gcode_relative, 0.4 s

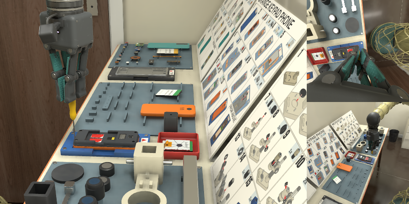R 521 -159 130, -2 0 -100, -90 44 2, 6. Base. Camera 726 -852 404, -6 92 -39, 100 7 0

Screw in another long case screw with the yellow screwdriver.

G91 G1 X1.4 Y1.8 Z-3.3 A0.0 B0.0 C0.0 S0.0
